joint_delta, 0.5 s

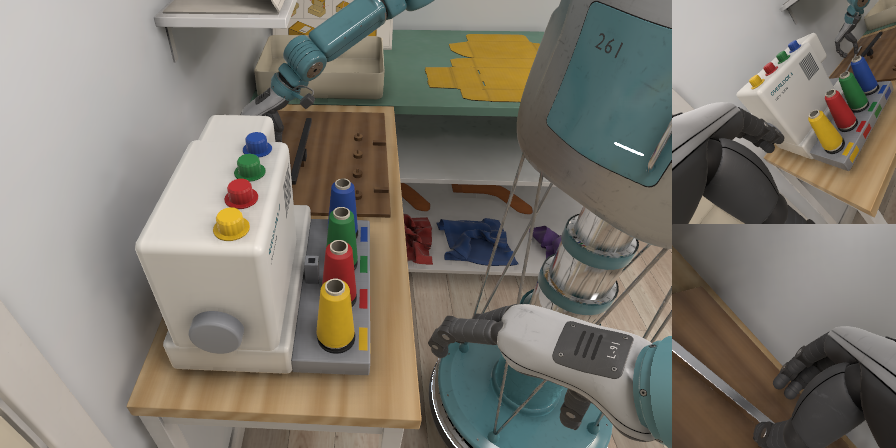R joints 31 61 -49 73 41 -36 44, 493 -520 58, 0 -1 -100, 94 -35 0, 37, tips 15 21 124, 21 72 125, 4 73 125. L joints 46 51 -36 90 98 -67 -37, 497 237 254, -4 -27 -96, -52 83 -21, 96, tips 15 12 123, 21 -106 124, 4 -106 125. Torso joints 407. Base. Camera 722 368 624, -31 -68 -66, -91 42 0

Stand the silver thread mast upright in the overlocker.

R495454494433484540488485t501512498i500491499m500493500
